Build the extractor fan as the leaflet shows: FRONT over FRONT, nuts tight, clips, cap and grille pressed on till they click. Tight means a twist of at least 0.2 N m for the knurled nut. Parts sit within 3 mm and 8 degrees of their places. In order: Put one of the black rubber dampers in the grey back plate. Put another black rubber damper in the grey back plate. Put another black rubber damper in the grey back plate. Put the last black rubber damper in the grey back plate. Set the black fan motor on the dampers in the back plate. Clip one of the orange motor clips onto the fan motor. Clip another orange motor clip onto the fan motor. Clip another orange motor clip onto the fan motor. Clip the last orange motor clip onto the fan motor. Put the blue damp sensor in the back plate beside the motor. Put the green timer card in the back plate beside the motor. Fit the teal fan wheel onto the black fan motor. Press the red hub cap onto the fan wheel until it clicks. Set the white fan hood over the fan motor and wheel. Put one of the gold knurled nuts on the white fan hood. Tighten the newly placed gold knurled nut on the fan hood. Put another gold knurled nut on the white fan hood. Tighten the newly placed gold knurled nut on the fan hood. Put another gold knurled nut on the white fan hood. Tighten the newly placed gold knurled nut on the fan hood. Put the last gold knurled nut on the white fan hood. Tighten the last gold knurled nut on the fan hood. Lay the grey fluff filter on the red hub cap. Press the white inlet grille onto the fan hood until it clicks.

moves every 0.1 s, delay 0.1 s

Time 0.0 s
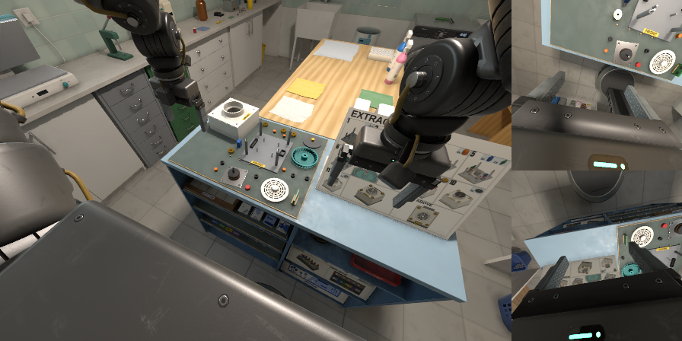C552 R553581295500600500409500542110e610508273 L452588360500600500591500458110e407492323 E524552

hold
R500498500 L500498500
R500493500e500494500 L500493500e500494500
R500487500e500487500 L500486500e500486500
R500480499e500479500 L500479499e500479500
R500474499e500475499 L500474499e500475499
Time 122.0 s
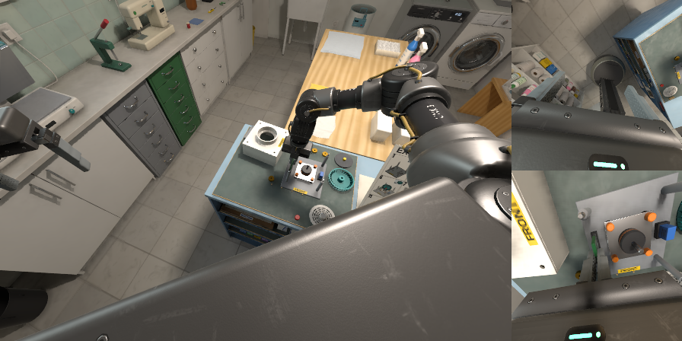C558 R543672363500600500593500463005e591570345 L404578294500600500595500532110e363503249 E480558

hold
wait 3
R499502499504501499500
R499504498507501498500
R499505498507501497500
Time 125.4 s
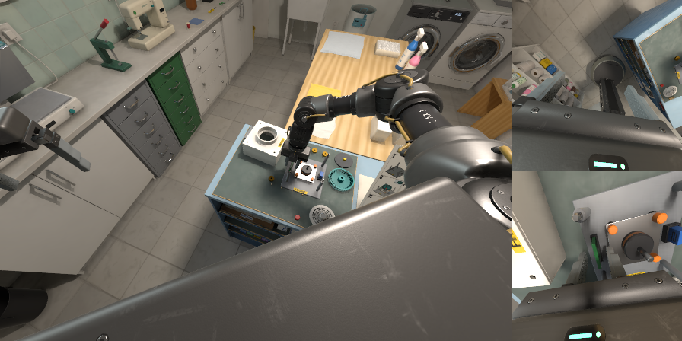C558 R543678363501600500593500463038e589574344 L404578294500600500595500532110e363503249 E480558

R500496500
R500489500
R502479499500499500500
R505470498500497500500
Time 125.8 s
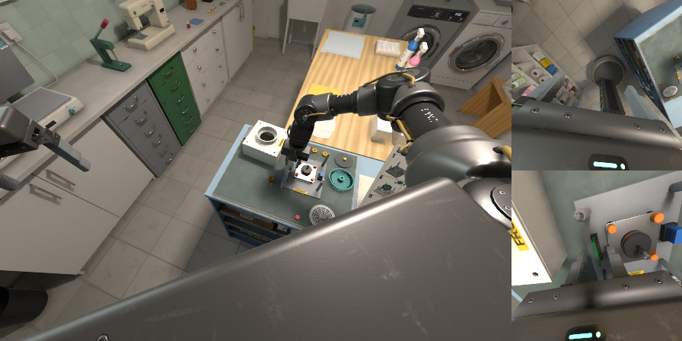C558 R543675363501600500593500463038e590573344 L404578294500600500595500532110e363503249 E480558

R512463497500492500500
R521459494500487500500
R531461491500481500500e533470490
R540468489499475500500
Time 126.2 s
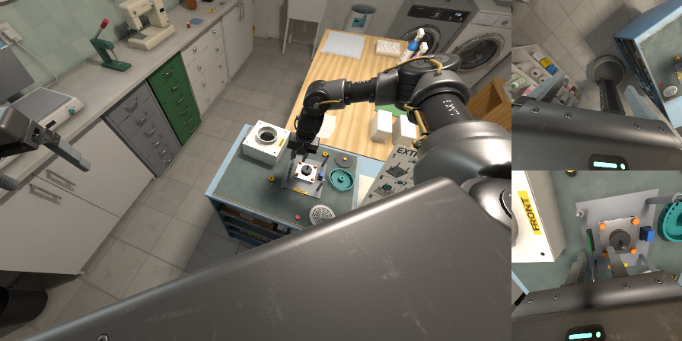C558 R548661361500600501597500474038e597565343 L404578294500600500595500532110e363503249 E480558

R549478487499470500500
R554490485499466500500
R558501485500464500500
R559512485500462500500
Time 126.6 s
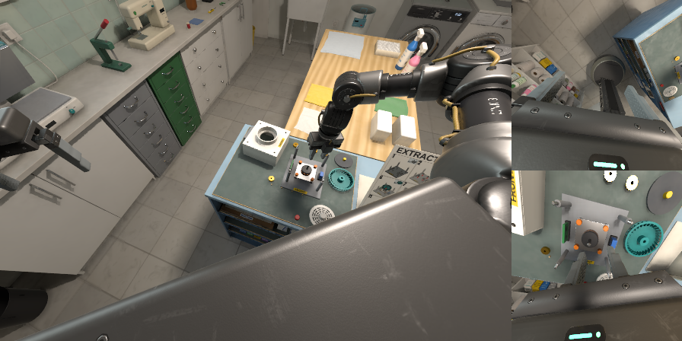C558 R566654356500600500599500514038e613557335 L404579294500600500595500532110e363503249 E480558

R557524485500464500500
R552533486500466500500
R546538487500470500500
R538538490500475500500
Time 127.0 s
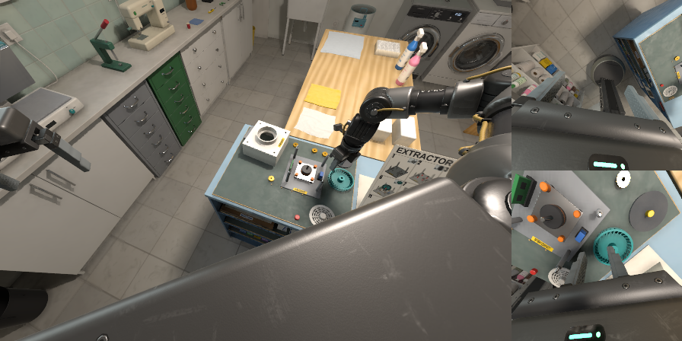C558 R587664350500600500582500557038e627559323 L404578294500600500595500532110e362503249 E480558

R528533492500482500500
R517524496501488500500e502506497
R509515497501493500500
R504508499
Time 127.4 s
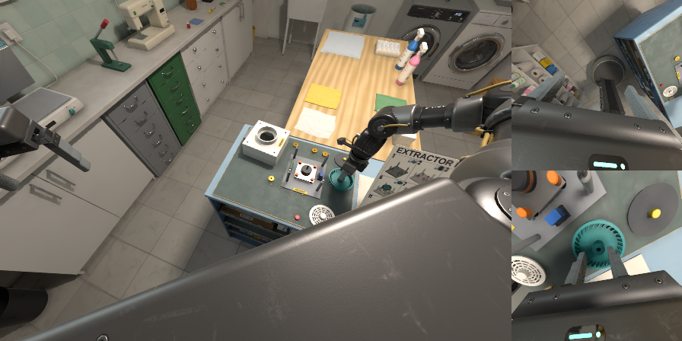C558 R597675347500600500568500574038e631563318 L404578294500600500595500532110e362503249 E480558

R502504499
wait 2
R500500500
hold
R500501500
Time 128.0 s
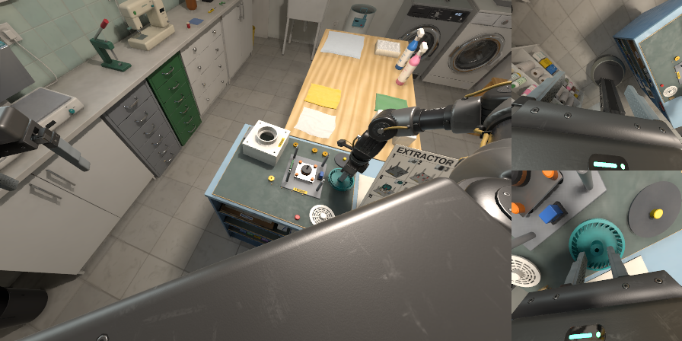C558 R597676347500600501567500575038e631563318 L404578294500600500595500532110e363503249 E480558

R500505500
R500509500
R500513500
R500515500
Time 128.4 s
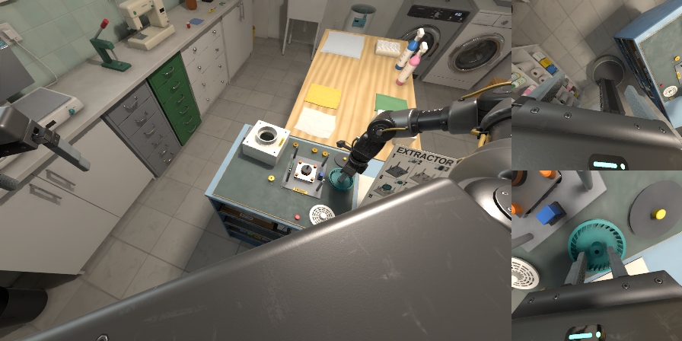C558 R598679347500600501567500574038e630564319 L404578294500600500595500532110e363503249 E480558

R499513500499499500500
R500510499
R500506500500500500500
hold
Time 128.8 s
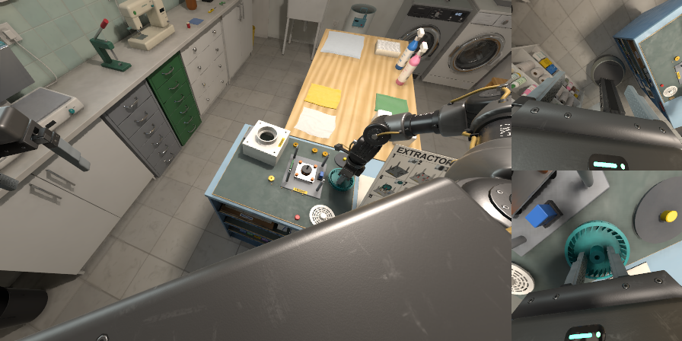C558 R597683347500600499566501575038e628567321 L404578294500600500595500532110e363503249 E480558

hold
hold
R500499500500500500462
hold
hold
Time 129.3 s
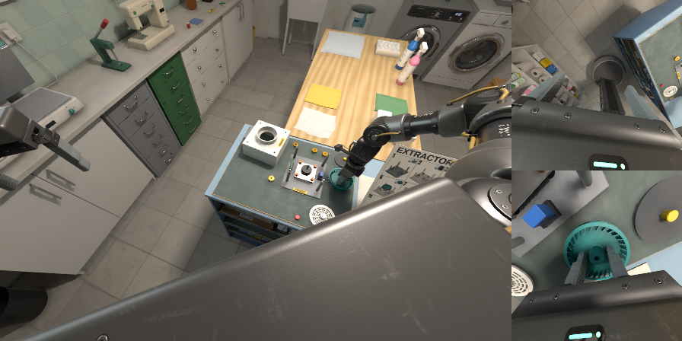C558 R598684347500600500566500575033e628567321 L404578294500600500595500532110e363503249 E480558

hold
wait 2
R500496500
R500490500
R500479500
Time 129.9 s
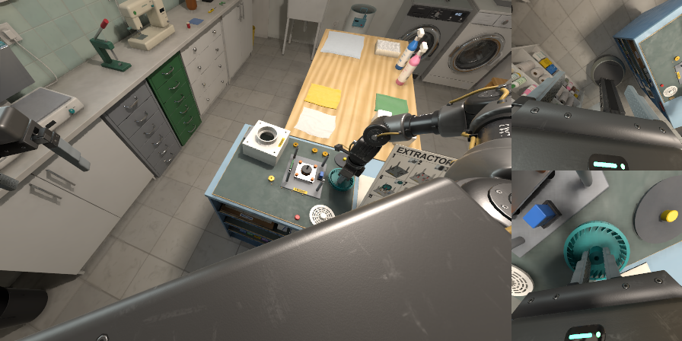C558 R598683347500600500566500575024e628567321 L404578294500600500595500532110e363503249 E480558

R500470500
R496459500
R489450502
R478447504
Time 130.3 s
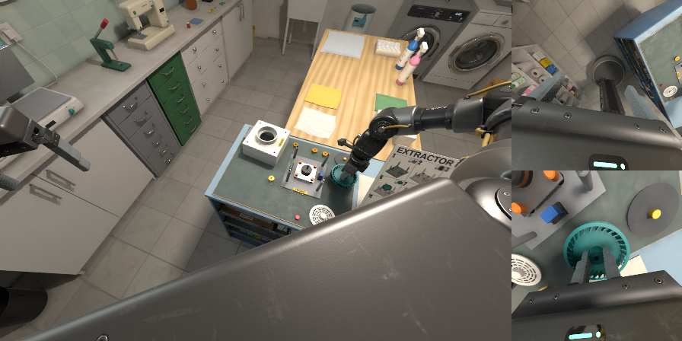C558 R597673347500600500566500575024e632562317 L404578294500600500595500532110e363503249 E480558

R469452506e492481511
R459463509
R449475512
R445491512
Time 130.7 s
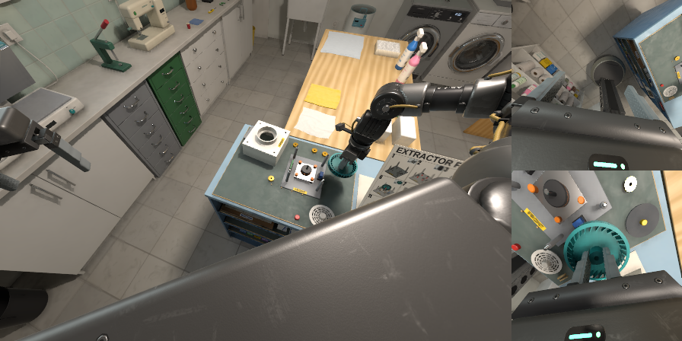C558 R587656350500600501567500575024e630556320 L404579294500600500595500532110e362503249 E480558

R446505512
R453515510
R461519508
R471518505
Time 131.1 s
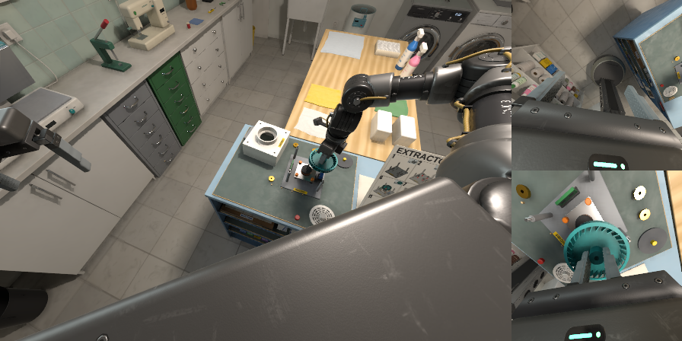C558 R568655354500600500566500575024e616557333 L404579294500600500595500532110e363503249 E480558

R481515504
R490511502
R496505501
Re497497502
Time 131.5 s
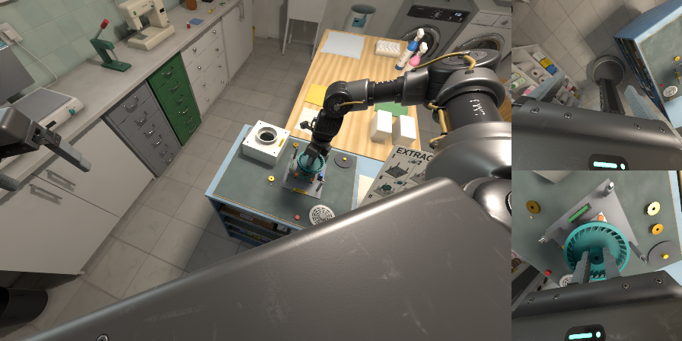C558 R559662356500600500566500575024e608561338 L404579294500600500595500532110e363503249 E480558

hold
hold
hold
R500500500
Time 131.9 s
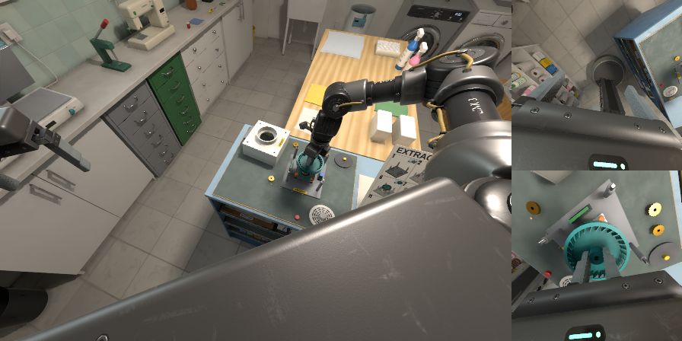C558 R559662356500600500566500575024e607560339 L404578294500600500595500532110e363503249 E480558

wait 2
R500502500
R500504500
R500506500
R500506500
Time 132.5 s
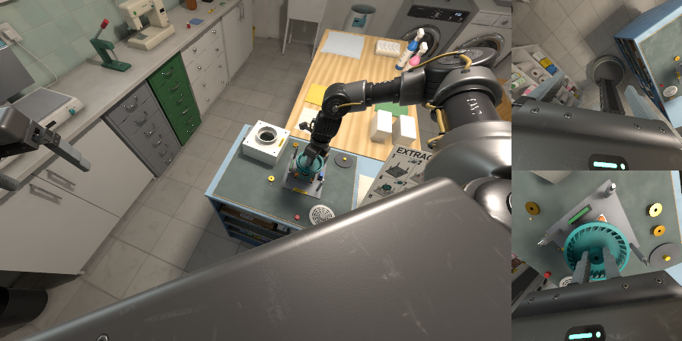C558 R559663357500600500566500575024e607560339 L404578294500600500595500532110e362503249 E480558

R500505499
R501504499
R501503499
hold
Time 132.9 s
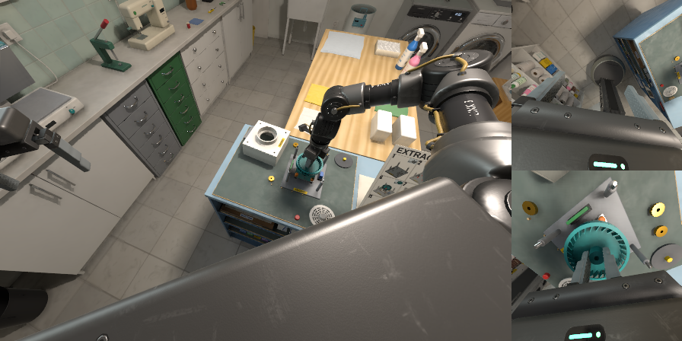C558 R559665356500600500566500575024e607562339 L404579294500600500595500532110e363503249 E480558

R500502500
R499502500
hold
hold
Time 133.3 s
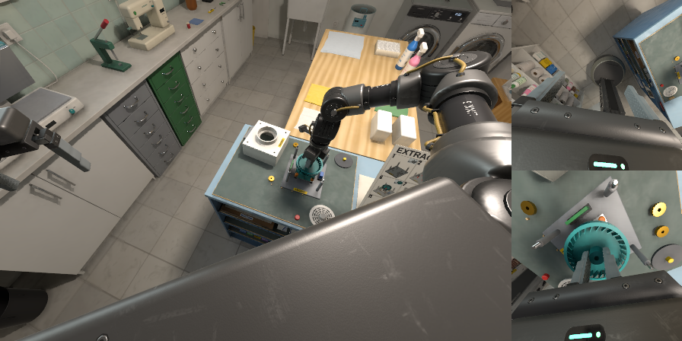C558 R559666356500600500566500575024e606562339 L404579294500600500595500532110e363503249 E480558

hold
R500504500
R500509500
R501514500
R500514499
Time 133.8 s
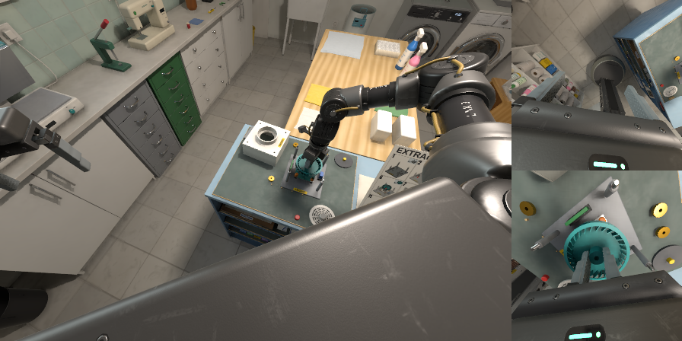C558 R559667357500600500566500575024e606563339 L404578294500600500595500532110e363503249 E480558

R500512500
R500508500
R500505500
R500503500
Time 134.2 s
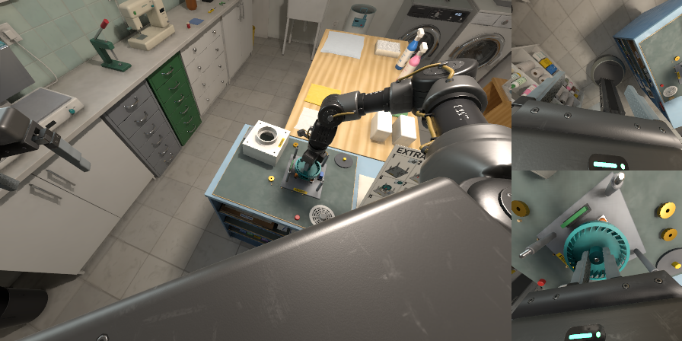C558 R559672356500600500566500575024e605566339 L404579294500600500595500532110e362503249 E480558

hold
hold
hold
R500501500500500500515
R500501500500500500511
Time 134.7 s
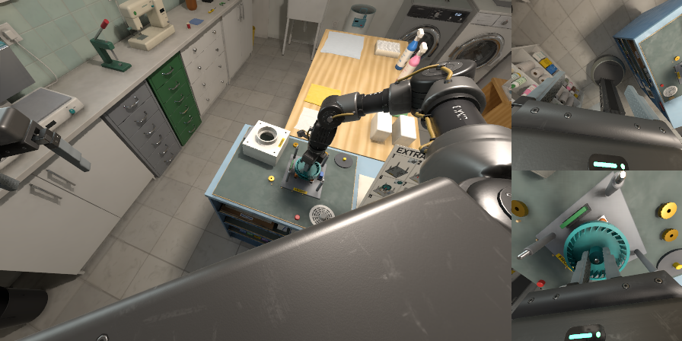C558 R559672357500600500566500575024e605567339 L404579294500600500595500532110e363503249 E480558

hold
R500501500
hold
hold
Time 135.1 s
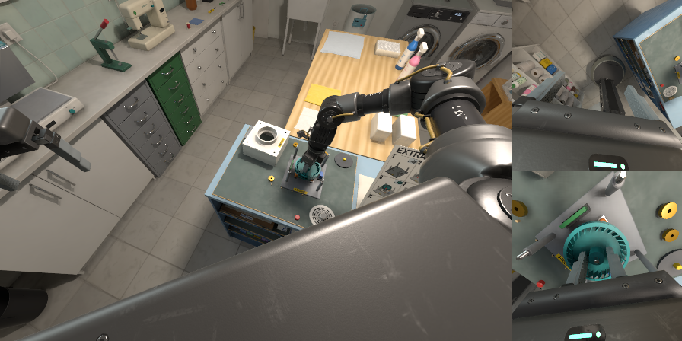C558 R559673356500600500566500575035e605567339 L404579294500600500595500532110e362503249 E480558

R500499500
R500493500
R500486500
R500480500
R500479498
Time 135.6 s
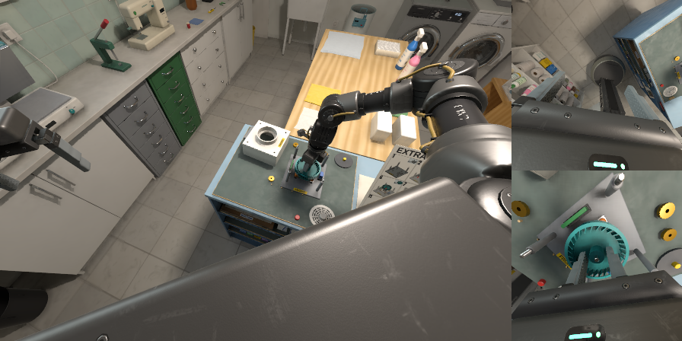C558 R559671357500600500566500575035e605565339 L404579294500600500595500532110e363503249 E480558

R498479493
R496481485
R493490476
R490500467
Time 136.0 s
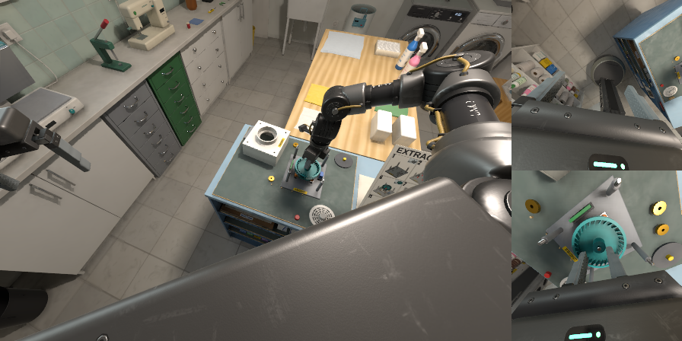C558 R558663354500600500566500575035e607561338 L404579294500600500595500532110e362503249 E480558

R487509457
R485512450e488514504
R484516446e483517506
R483517445e478521507
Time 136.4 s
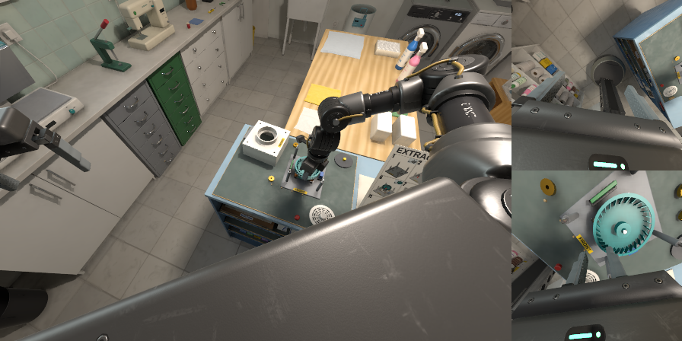C558 R553665340500600500566500575035e606564339 L404578294500600500595500532110e362503249 E480558

R484519444e474526507
R484518446
R486519451
R488518459
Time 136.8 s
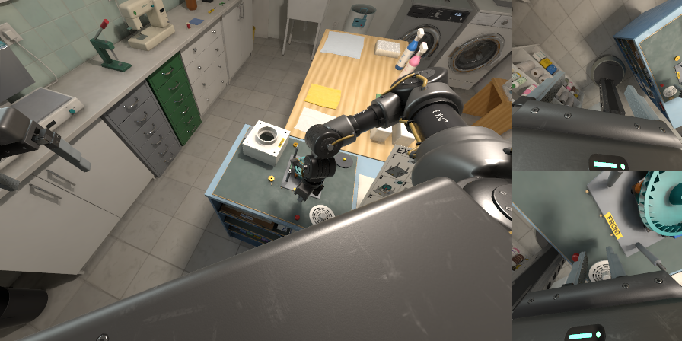C558 R547671319500600500566500575035e597573342 L404579294500600500595500532110e363503249 E480558

R491516469
R493513477
R496510488
R499507495
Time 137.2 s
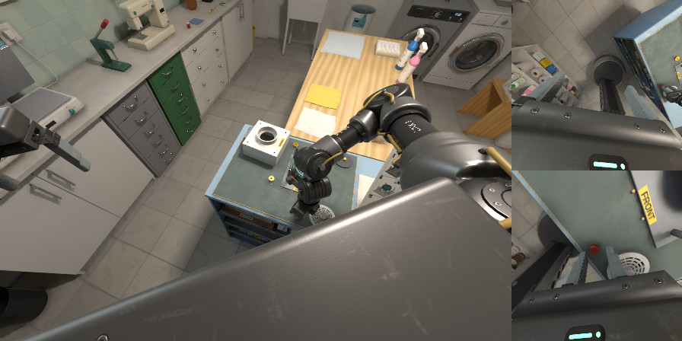C558 R543677306500600500566500575035e587583342 L404578294500600500595500532110e363503249 E480558

R500504499
R500502500
hold
hold
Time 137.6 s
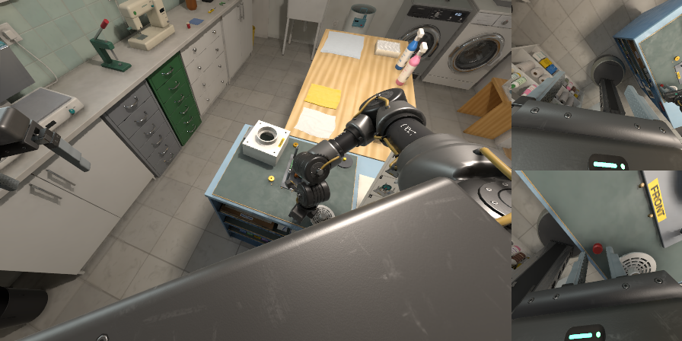C558 R542679305500600500566500575035e586585342 L404578294500600500595500532110e362503249 E480558

hold
R501504500
R502508500
R502511500
R501511500
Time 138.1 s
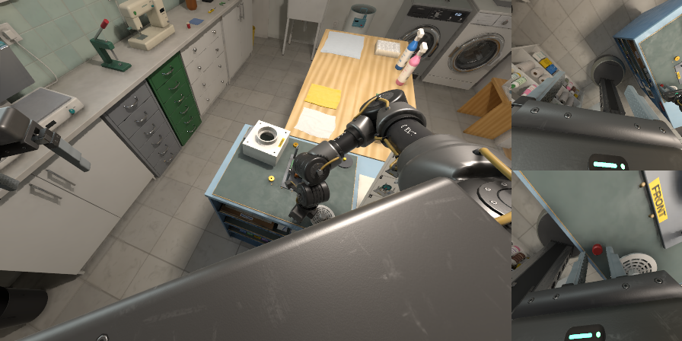C558 R543681305500600500566500575035e587586341 L404578294500600500595500532110e363503249 E480558

R501510500
R500508500
hold
R500502500
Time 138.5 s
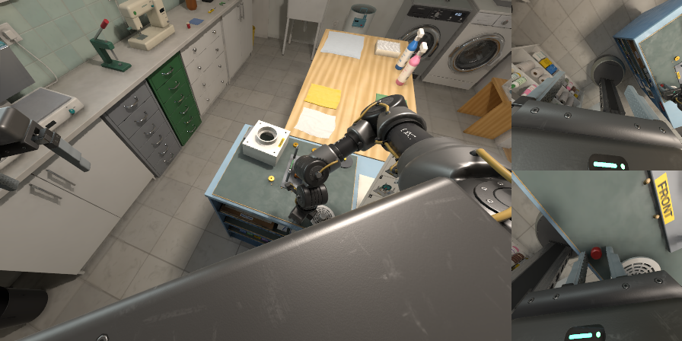C558 R543685305500600500566500575035e588589339 L404578294500600500595500532110e363503249 E480558

hold
hold
hold
R500500500500500500466
hold
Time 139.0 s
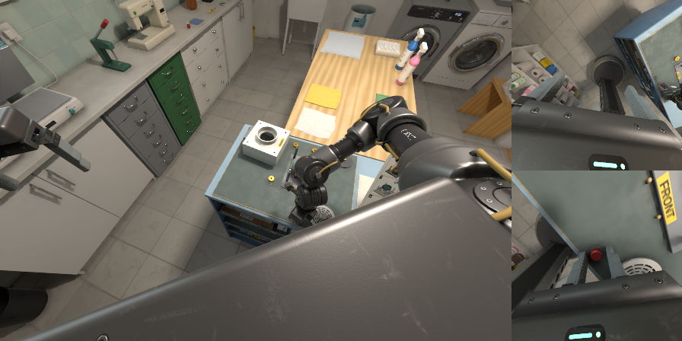C558 R543685305500600500566500575035e589589339 L404578294500600500595500532110e363503249 E480558

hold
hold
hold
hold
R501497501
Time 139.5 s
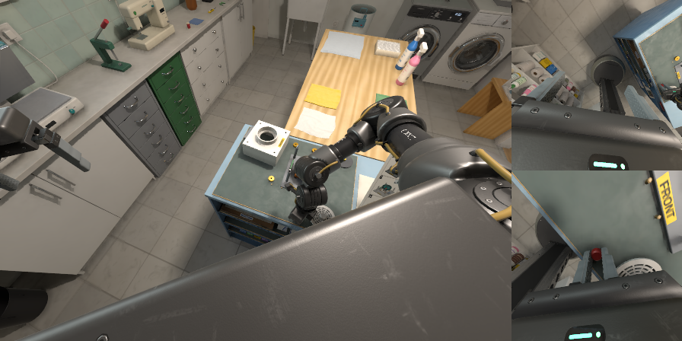C558 R543685305500600500566500575019e589589339 L404578294500600500595500532110e363503249 E480558

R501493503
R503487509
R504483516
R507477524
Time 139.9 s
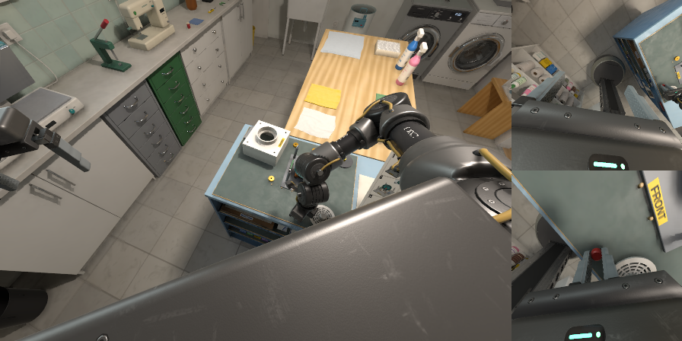C558 R544682307500600500566500575019e590587340 L404578294500600500595500532110e363503249 E480558

R509471531e516465505
R511467538
R512466542
R513468545
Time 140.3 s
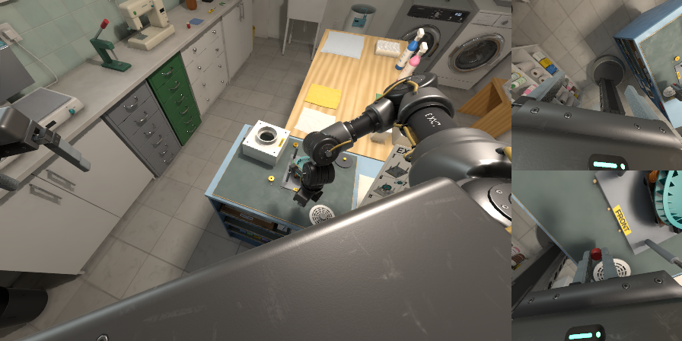C558 R547671319500600500566500575019e596575341 L404578294500600500595500532110e363503249 E480558

R514472546
R514479545
R513484546
R513491545
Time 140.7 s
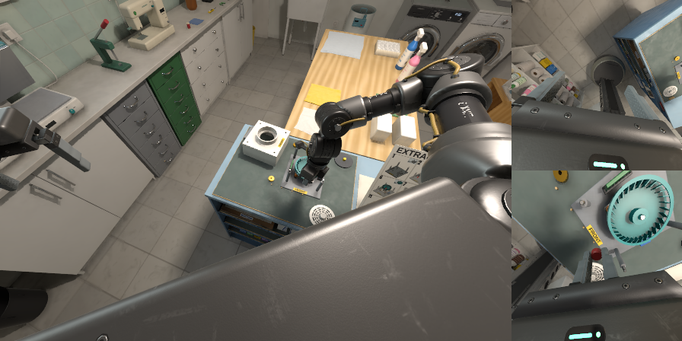C558 R553661336500600500566500575019e605564339 L404578294500600500595500532110e362503249 E480558

R512498542
R511504537
R509506530e496499502
R506506521
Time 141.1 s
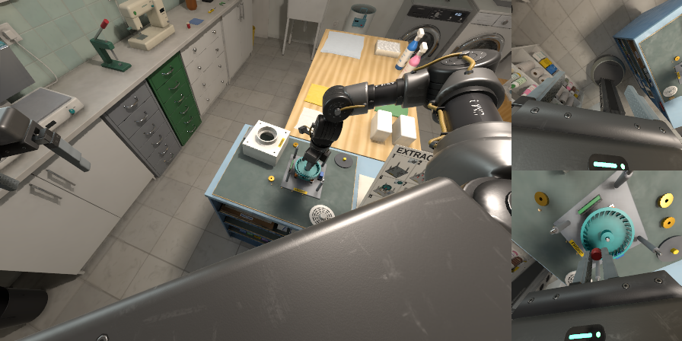C558 R557661351500600499566501575019e608561338 L404578294500600500595500532110e363503249 E480558

R504505514
R502504508
hold
hold
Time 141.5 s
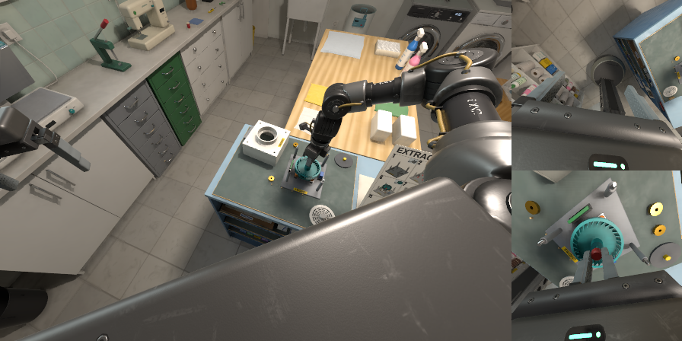C558 R559663356500600500566500575019e607561338 L404578294500600500595500532110e363503249 E480558

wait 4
R500502500
R500505500
R500506500
R500506500
